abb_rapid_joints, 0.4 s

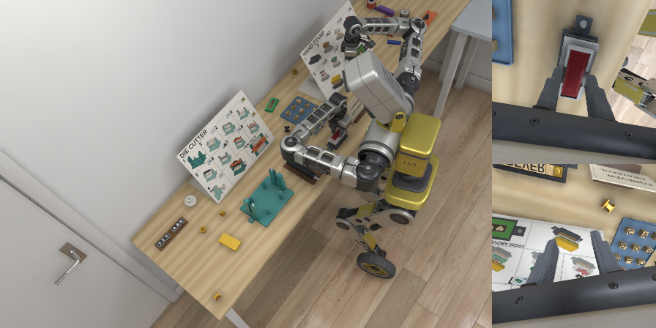R joints 118 83 -90 121 -72 111 30, 311 -351 212, 0 0 -100, -20 98 0, 44. L joints 90 1 -91 110 -91 89 7, 270 -71 69, 0 0 -100, -98 22 0, 31. Torso joints 331. Base. Camera -120 963 1576, 39 -40 -83, -87 -45 -18
T_ROB_R: MoveAbsJ [117.5,82.9,-90.1,121.5,-71.8,111.1,30.2], vmax, fine, tool0;
T_ROB_R: g_MoveTo 43.9;
T_ROB_L: MoveAbsJ [90.2,0.7,-91.5,110.5,-90.6,88.7,7.3], vmax, fine, tool0;
T_ROB_L: g_MoveTo 31.5;
Set_torso [331.4];
Set_base [0.0,0.0,0.0];

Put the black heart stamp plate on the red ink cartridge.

T_ROB_L: MoveAbsJ [92.9,0.8,-87.9,110.2,-86.6,91.1,14.0], vmax, fine, tool0;
T_ROB_L: g_MoveTo 65.9;
